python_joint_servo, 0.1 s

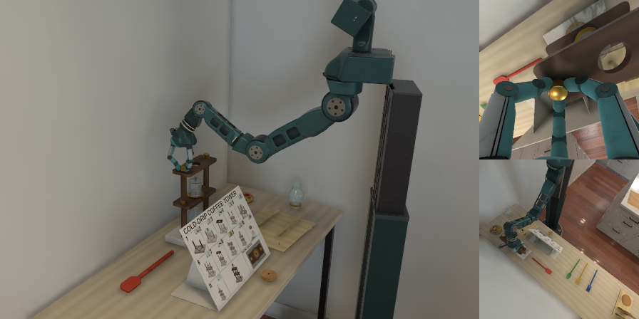R joints 15 47 76 18 -88 158, 641 -114 329, -1 1 -100, -98 -22 0, 18, tips 0 -19 150, 14 8 150, -14 8 150. Torso joints 756. Base. Camera 153 1765 1094, 13 -93 -35, -99 -15 3
arm.servo_j([0.259, 0.823, 1.335, 0.308, -1.529, 2.751])
arm.gripper.move(0.018)
arm.move_thumb(0.000, -0.019, 0.150)
arm.move_index(0.014, 0.008, 0.150)
arm.move_middle(-0.014, 0.008, 0.150)
torso.move(0.756)
base.move(0.000, 0.000, 0.000)

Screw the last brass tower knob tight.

arm.servo_j([0.247, 0.819, 1.351, 0.247, -1.512, 2.820])
arm.gripper.move(0.012)
arm.move_thumb(0.000, -0.020, 0.150)
arm.move_index(0.015, 0.008, 0.150)
arm.move_middle(-0.015, 0.008, 0.150)
